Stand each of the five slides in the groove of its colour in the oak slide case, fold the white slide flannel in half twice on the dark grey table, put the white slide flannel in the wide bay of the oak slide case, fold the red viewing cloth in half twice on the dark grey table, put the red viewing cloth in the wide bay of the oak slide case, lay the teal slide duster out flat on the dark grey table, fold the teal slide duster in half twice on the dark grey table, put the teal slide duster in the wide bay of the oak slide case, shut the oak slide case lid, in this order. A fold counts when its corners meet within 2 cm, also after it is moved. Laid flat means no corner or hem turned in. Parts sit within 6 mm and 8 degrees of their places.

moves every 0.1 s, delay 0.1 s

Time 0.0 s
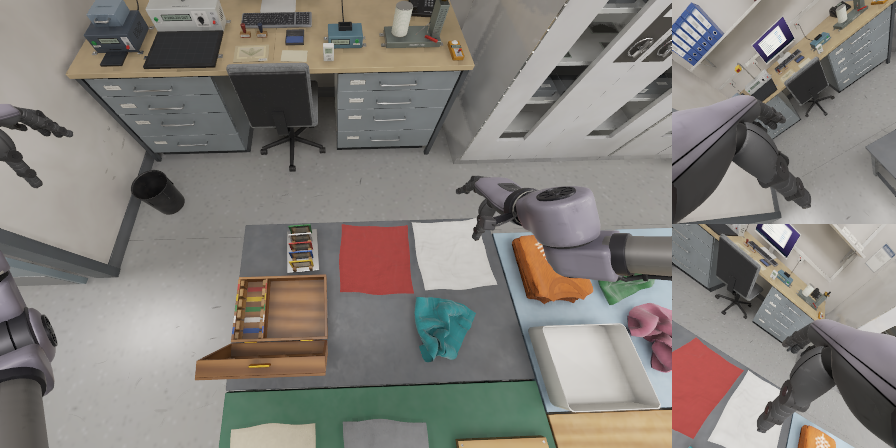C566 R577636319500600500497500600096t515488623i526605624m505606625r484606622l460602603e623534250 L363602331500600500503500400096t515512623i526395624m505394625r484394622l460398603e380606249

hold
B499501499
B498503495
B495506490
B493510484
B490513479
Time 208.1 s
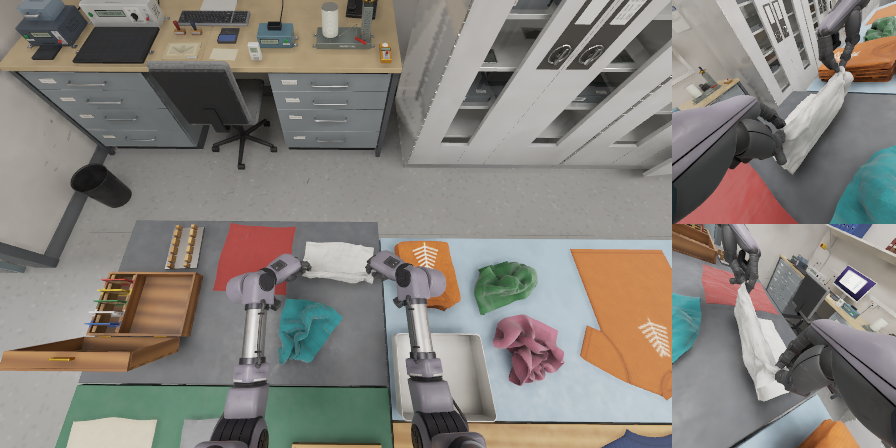C566 R535713302484599500431488571000t516545622i521556625m505552625r488543556l472540551e555653208 L475713300525597500443514419000t520430612i523421626m505464617r488457555l472460551e461653204

R502504513 L501502515
R502505513500501499500 L501503515500501500500
R502506513500501499500 L501504515
R502507513 L501505515500501501500
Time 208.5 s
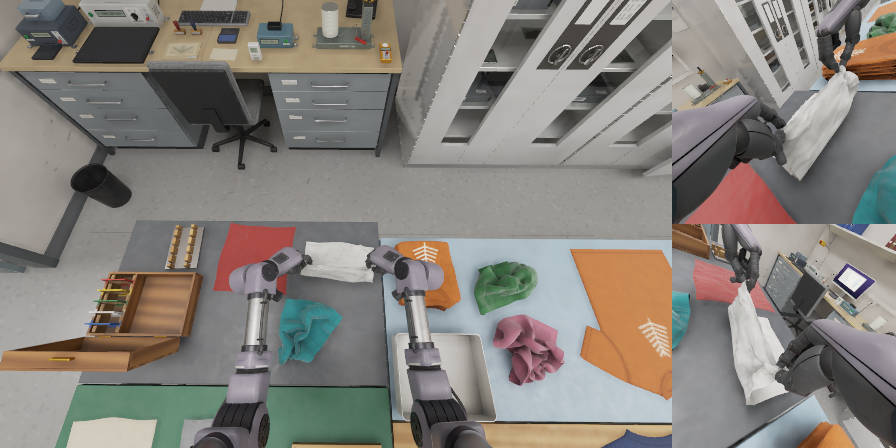C566 R536715307484599500432489572000t516545622i521556625m505552625r488543556l472540551e555653213 L476715306524597499442514420000t520430612i523421626m505464617r488457555l472460551e461652210

R502508513500501499500 L500507515
R502509513 L501508516501501501500
R502509513500501499500 L501508515
R502509513 L501509514
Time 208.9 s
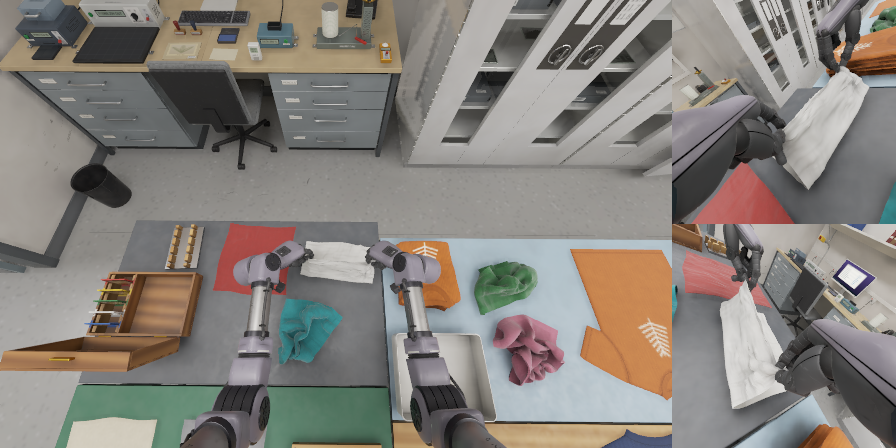C566 R536719312485599500432490573000t516545622i521556625m505552625r488543556l472540551e556652218 L476718312523597499441513421000t520430612i523421626m505464617r488457555l472460551e460651217

R502508513500501499500 L500509514
R502508512500501499500 L500509514500501500500
R501508511500501499500 L501508514
R501508512500501499500 L500508513501501501500
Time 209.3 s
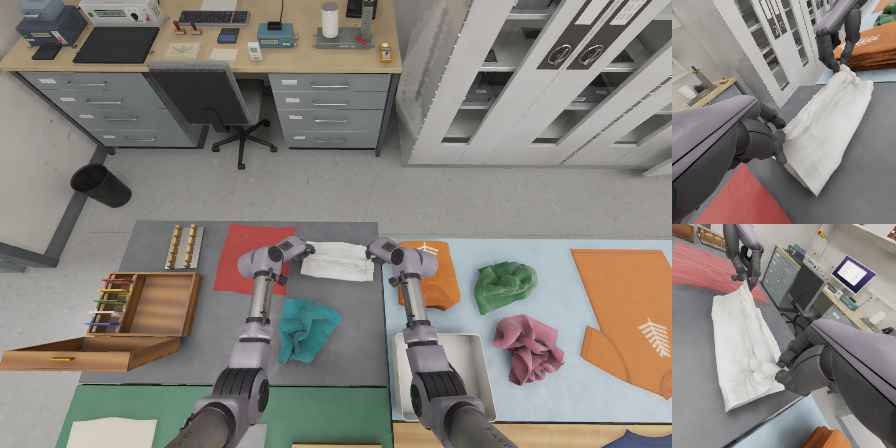C566 R537722317486599500433491574000t516545622i521556625m505552625r488543556l472540551e556651225 L477722317523597499440513421000t520430612i523421626m505464617r488457555l472460551e459650225

R501508512500501499500 L500508513
R501508511500501499500 L500509513
R501509510500501499500 L501509512500501501500
R501508510500501499500 L501509511
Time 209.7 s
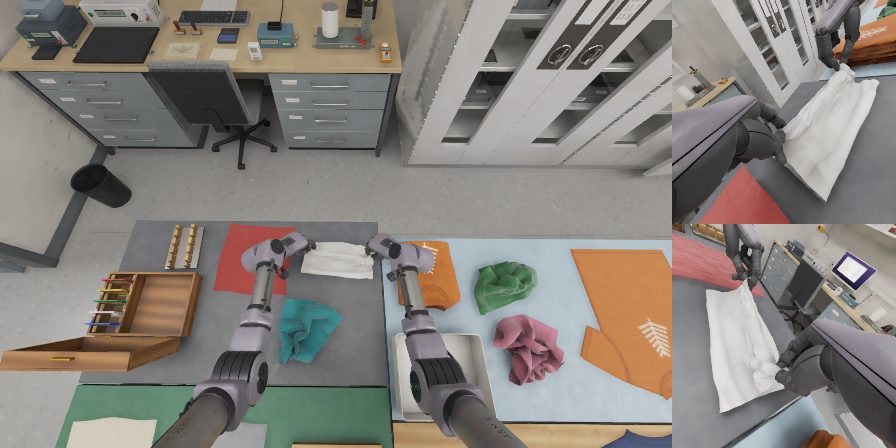C566 R537726322487599500434492575000t516545622i521556625m505552625r488543556l472540551e556650231 L477726322522598499439513422000t520430612i523421626m505464617r488457555l472460551e458647233

R502508509500501499500 L501509511
R501508509500501499500 L500509510
R501508508500501499500 L500508508501501500500
R501507507 L500508508
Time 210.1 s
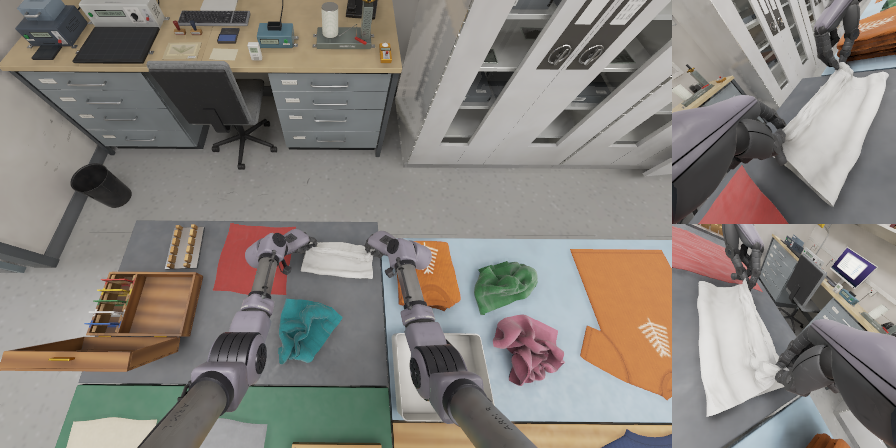C566 R537730326489599500435493575000t516545622i521556625m505552625r488543556l472540551e556648237 L478730327521598499438513423000t520430612i523421626m505464617r488457555l472460551e457643241

R501506506 L500507507
R501506506500501499500 L500507507500500501500
R501505505 L500506506
hold
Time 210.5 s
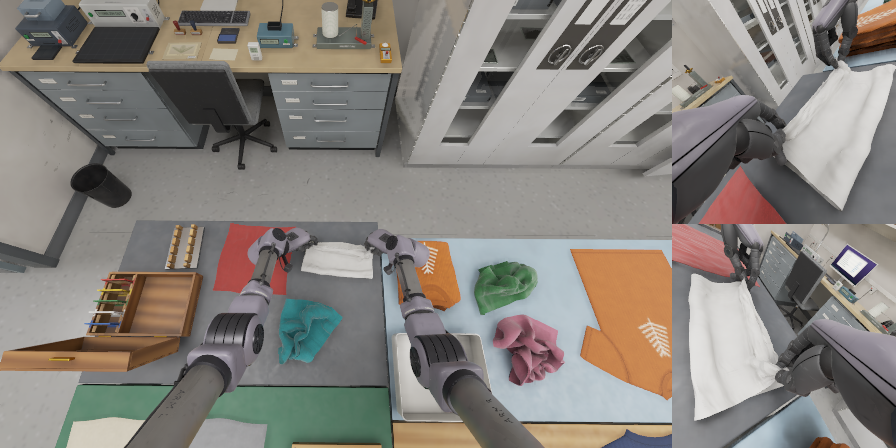C566 R538732328489599500435493576000t516545622i521556625m505552625r488543556l472540551e556646242 L478733329520598500437513423000t520430612i523421626m505464617r488457555l472460551e456638250

R501501501
hold
hold
R500501501 L500501502499498501500
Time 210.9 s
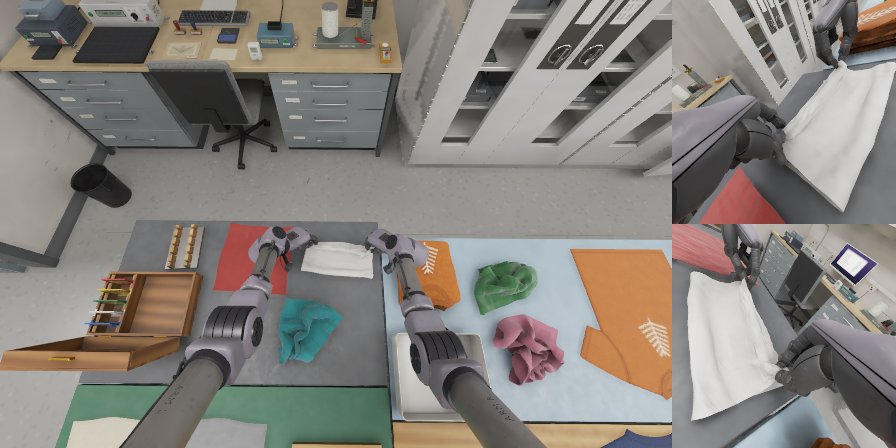C566 R538733329490599500436493576000t516545622i521556625m505552625r488543556l472540551e556645243 L478734330520598500437513423000t520430612i523421626m505464617r488457555l472460551e456636253

R500503501 L500502504499495502500
R501503503500500499500 L501501506499492503500
R501503503 L501502507499491504500
R501504503500500499500 L501503507499490505500
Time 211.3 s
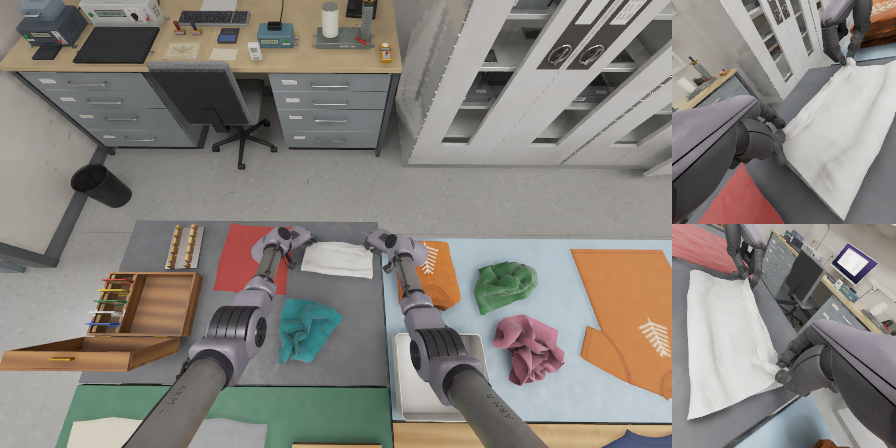C566 R538734329490600500435494576000t516545622i521556625m505552625r488543556l472540551e556644245 L478734332517599500444509418000t520430612i523421626m505464617r488457555l472460551e458636253

R500504503500500498500 L500502507499490505500
R501504502 L500502507499490504500
R501504502i499484494 L499503507499491504500
R501503503500500499500 L500502507499492504500
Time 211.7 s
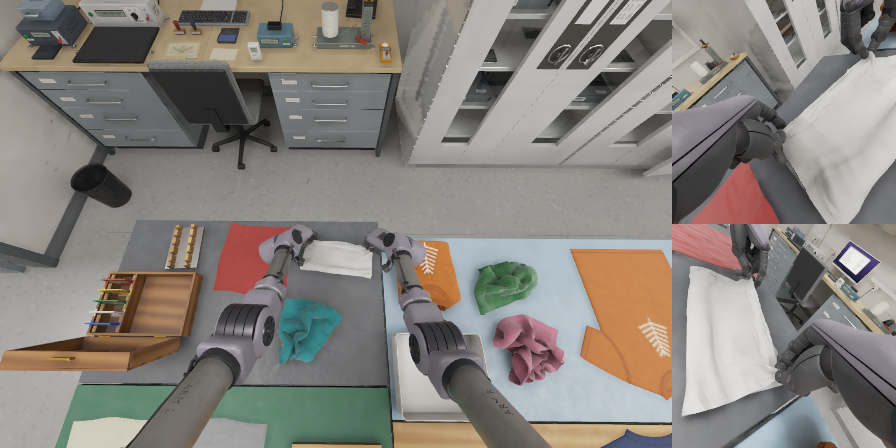C566 R538736330492600500435495576000t516545622i521556625m505552625r488543556l472540551e556643248 L478736334511599500455504411000t520430612i523422626m505464617r488457555l472460551e462635254

R501503503 L501501505500493504500
Rt503522489m500488493 L499501503500496502500
hold
L498499502
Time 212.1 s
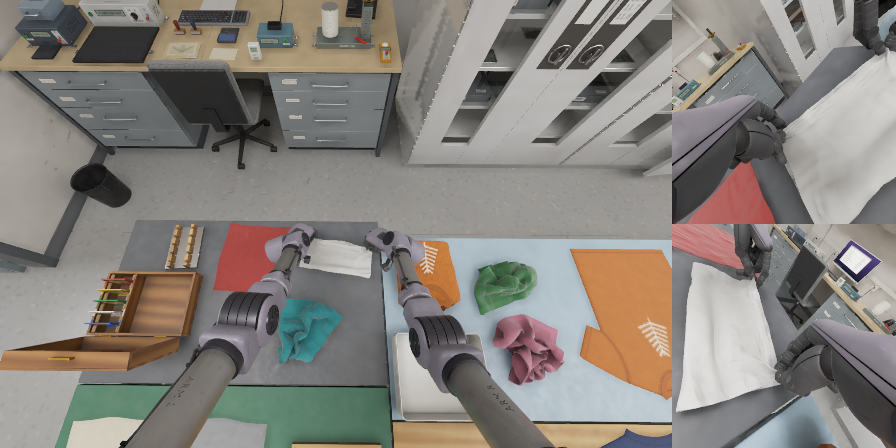C566 R538737331492600500435495576000t516545622i521556626m505552625r488543556l472540551e555641250 L478736336507600500462502407000t520430612i523422626m505464617r488457555l472460551e464630259

hold
hold
hold
Lt497519509i498520499m500486506r500502508l501502506
Lt495547514i498521499m500475508e500502498
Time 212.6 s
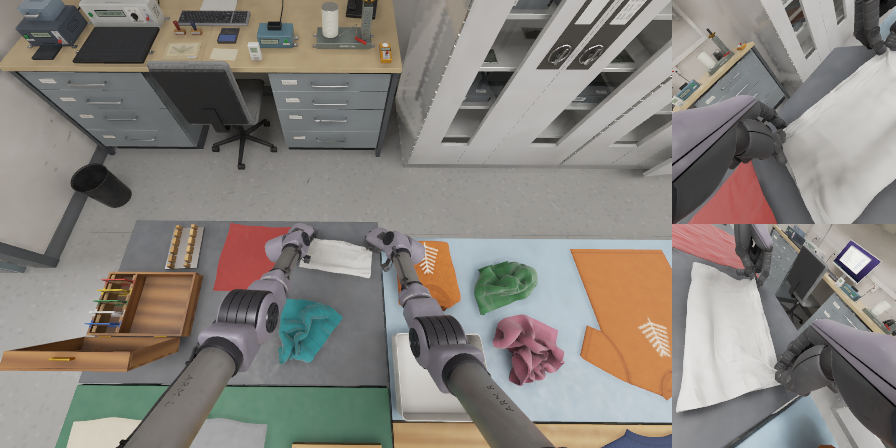C566 R537737331492600500435495576000t516545622i521556626m505552625r488543556l472540551e556641250 L478736336507600500462502408000t520430612i523422626m505464617r488457555l472460551e464629260

L498500501t494557511i498517498m500479506
Lt497546503i500505498m500483502r500501505l500500504e500502498
Lt499514499i501493499m500481501e501503497
Lt500497499i501489499m500480500l500500502e501501498
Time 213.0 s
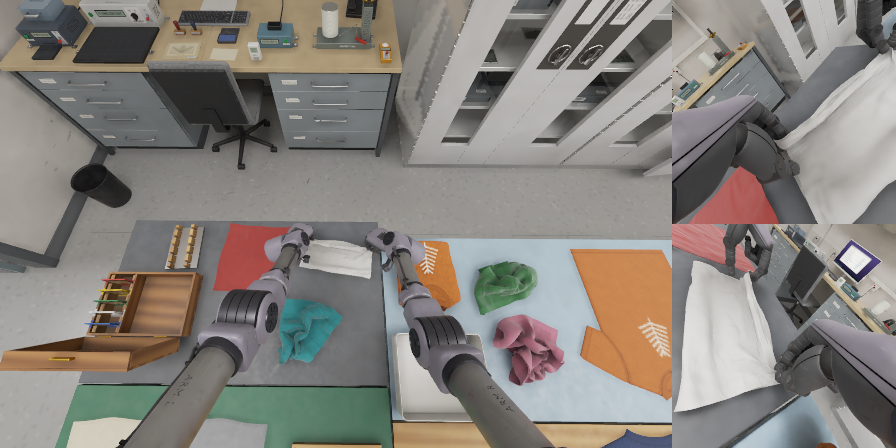C566 R538737331493600500435495576000t516545622i521556626m505552625r488543556l472540551e556641250 L478736337507600500462502407029t515485625i522440625m505440624r489460564l473462558e464630260

Lt500492500i501489500m500486500e501499500
Lm500498500e500498501
Li500496501m500503501e500498502
L499500500m500504500
